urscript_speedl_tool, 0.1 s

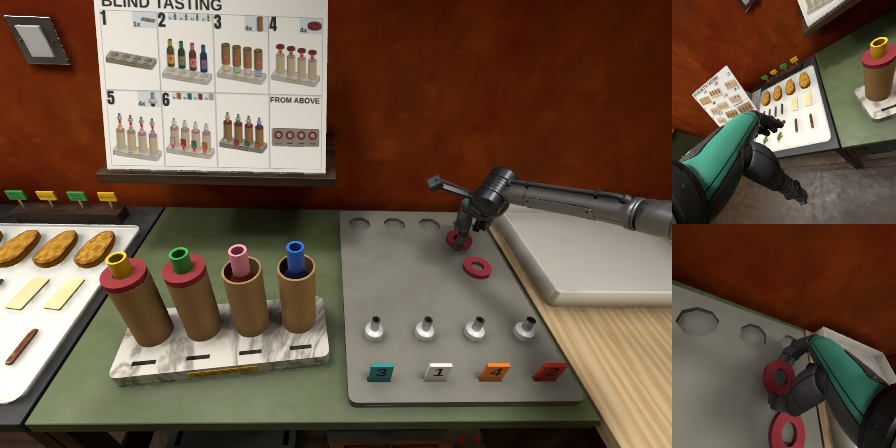R 305 491 583, -2 100 0, 38 0 93, 52, tips 15 14 124, 23 81 125, 7 81 125, -10 40 63, -21 39 58. L -486 296 137, 0 100 0, 37 0 -93, 96, tips 15 12 123, 21 -106 124, 4 -106 125, -13 -107 122, -28 -104 102. Base. Head -22 33. Camera 537, 2 62 78, 100 -4 0

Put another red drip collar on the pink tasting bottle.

speedl(in_tool([0.102, -0.126, -0.156, 0.00, 0.00, 0.00]), a=5) # right
rq_move(159) # right
set_thumb([-0.004, 0.011, -0.006]) # right
set_index([0.004, -0.016, -0.002]) # right
set_middle([0.000, -0.015, -0.002]) # right
set_ring([0.000, 0.000, -0.012]) # right
set_little([0.000, 0.000, 0.000]) # right
speedl(in_tool([0.000, 0.000, 0.000, 0.00, 0.00, 0.00]), a=5) # left
rq_move(0) # left
set_thumb([0.000, 0.000, 0.000]) # left
set_index([0.000, 0.000, 0.000]) # left
set_middle([0.000, 0.000, 0.000]) # left
set_ring([0.000, 0.000, 0.000]) # left
set_little([0.000, 0.000, 0.000]) # left
set_base([0.000, 0.000, 0.00])
set_head([0.00, 0.00])
